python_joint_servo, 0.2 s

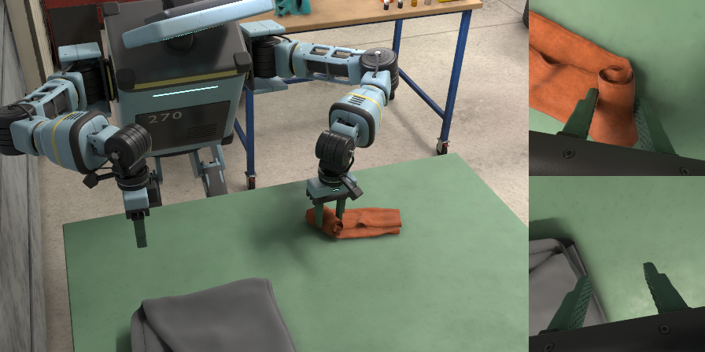R joints 133 33 -89 83 95 -95 -36, 598 -194 164, 9 -1 -100, -99 6 -9, 61. L joints 132 48 -109 99 96 -78 52, 536 267 35, 1 -1 -100, 5 -100 1, 43. Torso joints 349. Base. Camera 1702 -267 1091, -77 24 -59, 30 95 0
right.servo_j([2.319, 0.576, -1.554, 1.446, 1.650, -1.666, -0.633])
right.gripper.move(0.061)
left.servo_j([2.312, 0.835, -1.895, 1.729, 1.680, -1.363, 0.916])
left.gripper.move(0.043)
torso.move(0.349)
base.move(0.000, 0.000, 0.000)

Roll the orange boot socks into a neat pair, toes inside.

right.servo_j([2.313, 0.576, -1.557, 1.447, 1.649, -1.662, -0.632])
left.servo_j([2.336, 0.817, -1.917, 1.731, 1.674, -1.381, 0.932])
left.gripper.move(0.050)
torso.move(0.352)
